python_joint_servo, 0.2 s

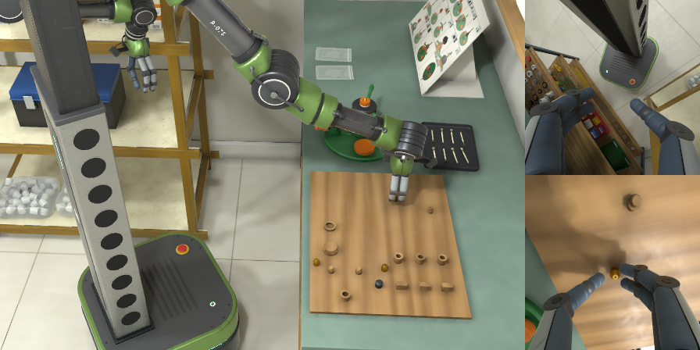R joints 32 31 39 39 -72 80, 568 -456 884, -3 -4 -100, -58 -81 6, 21, tips 0 -20 146, 12 18 147, -12 18 147. L joints -6 -48 128 -15 -95 -74, 117 188 961, -9 -39 -92, -24 90 -36, 49, tips 0 34 146, 12 -32 146, -12 -33 147. Torso joints 825. Base. Camera -291 -1390 2118, 33 64 -69, 89 -46 -1
right.servo_j([0.557, 0.543, 0.673, 0.682, -1.252, 1.401])
right.gripper.move(0.021)
right.move_thumb(0.000, -0.020, 0.146)
right.move_index(0.012, 0.018, 0.147)
right.move_middle(-0.012, 0.018, 0.147)
left.servo_j([-0.111, -0.846, 2.235, -0.256, -1.655, -1.283])
left.gripper.move(0.049)
left.move_thumb(0.000, 0.034, 0.146)
left.move_index(0.012, -0.032, 0.146)
left.move_middle(-0.012, -0.033, 0.147)
torso.move(0.825)
base.move(0.000, 0.000, 0.000)

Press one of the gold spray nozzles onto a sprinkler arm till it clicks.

right.servo_j([0.557, 0.542, 0.675, 0.682, -1.252, 1.401])
right.gripper.move(0.014)
right.move_thumb(0.000, -0.015, 0.146)
right.move_index(0.012, 0.014, 0.147)
right.move_middle(-0.012, 0.013, 0.147)
left.gripper.move(0.050)
left.move_index(0.012, -0.033, 0.146)
